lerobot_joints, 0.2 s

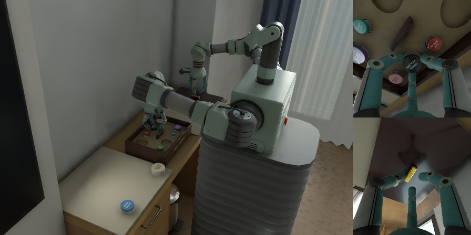R joints 93 70 -106 86 -116 92 -102, 465 -510 71, 0 0 -100, 0 -100 0, 32, tips 0 -24 147, 21 12 146, -20 12 147. L joints 95 -4 -113 74 126 -82 -13, 506 -82 63, -1 0 -100, 34 94 -1, 40, tips 0 27 146, 24 -14 146, -25 -14 146. Torso joints 362. Base. Camera -150 1165 985, 34 -78 -52, -90 -42 5
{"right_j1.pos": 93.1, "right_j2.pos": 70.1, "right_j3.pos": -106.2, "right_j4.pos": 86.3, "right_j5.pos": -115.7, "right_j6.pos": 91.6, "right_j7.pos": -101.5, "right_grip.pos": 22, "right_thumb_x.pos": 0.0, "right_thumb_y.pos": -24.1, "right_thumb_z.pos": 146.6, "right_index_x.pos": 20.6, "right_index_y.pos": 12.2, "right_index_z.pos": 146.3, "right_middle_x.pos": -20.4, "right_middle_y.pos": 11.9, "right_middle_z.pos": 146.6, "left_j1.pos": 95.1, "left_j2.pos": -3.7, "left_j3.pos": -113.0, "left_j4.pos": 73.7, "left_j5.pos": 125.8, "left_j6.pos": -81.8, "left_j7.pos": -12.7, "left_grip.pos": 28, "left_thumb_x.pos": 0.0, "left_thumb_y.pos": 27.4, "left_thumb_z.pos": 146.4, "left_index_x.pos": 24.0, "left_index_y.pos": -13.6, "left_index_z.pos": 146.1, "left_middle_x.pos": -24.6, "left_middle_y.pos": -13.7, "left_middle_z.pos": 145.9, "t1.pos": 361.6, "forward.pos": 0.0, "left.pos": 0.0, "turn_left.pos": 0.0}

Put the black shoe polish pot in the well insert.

{"right_j1.pos": 93.1, "right_j2.pos": 70.1, "right_j3.pos": -106.2, "right_j4.pos": 86.2, "right_j5.pos": -115.6, "right_j6.pos": 91.6, "right_j7.pos": -101.6, "right_grip.pos": 23, "right_thumb_x.pos": 0.0, "right_thumb_y.pos": -23.8, "right_thumb_z.pos": 147.3, "right_index_x.pos": 21.3, "right_index_y.pos": 13.0, "right_index_z.pos": 146.5, "right_middle_x.pos": -19.9, "right_middle_y.pos": 12.1, "right_middle_z.pos": 146.0, "left_j1.pos": 95.1, "left_j2.pos": -3.8, "left_j3.pos": -113.0, "left_j4.pos": 73.6, "left_j5.pos": 125.7, "left_j6.pos": -81.7, "left_j7.pos": -12.7, "left_grip.pos": 29, "left_thumb_x.pos": 0.0, "left_thumb_y.pos": 29.1, "left_thumb_z.pos": 146.5, "left_index_x.pos": 25.5, "left_index_y.pos": -14.3, "left_index_z.pos": 146.1, "left_middle_x.pos": -26.4, "left_middle_y.pos": -14.3, "left_middle_z.pos": 146.1, "t1.pos": 361.6, "forward.pos": 0.0, "left.pos": 0.0, "turn_left.pos": 0.0}
